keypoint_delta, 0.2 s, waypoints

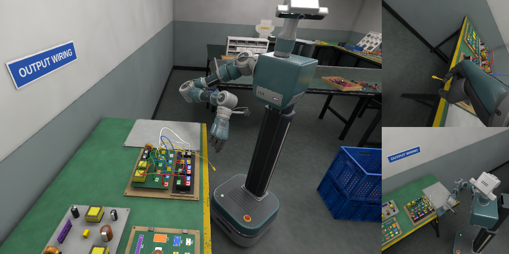R 148 577 730, -18 98 5, -10 3 -99, 8, tips 15 30 124, 16 63 125, 6 44 74, -10 41 66, -21 39 60. Base. Camera 1425, 3 54 84, 100 -5 0

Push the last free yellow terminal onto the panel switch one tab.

R509515474487492526478495518t500499500i500501500m500500501r500500500l501500499 B500500500
